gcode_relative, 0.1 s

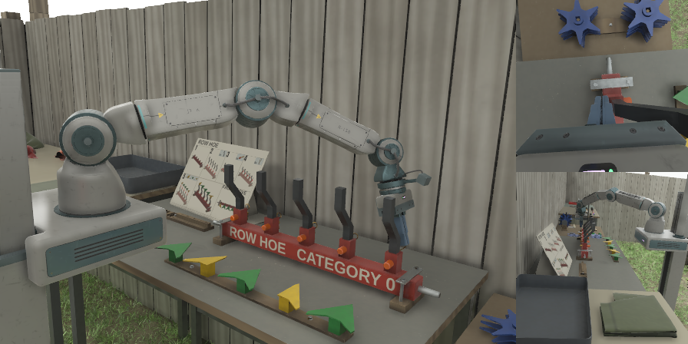R 596 -518 144, -4 -31 -95, -100 1 4, 1. Base. Camera -465 -929 552, 75 63 -22, 65 -76 2

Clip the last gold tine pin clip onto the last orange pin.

G91 G1 X0.0 Y0.4 Z-2.2 A0.0 B0.0 C0.0 S0.0
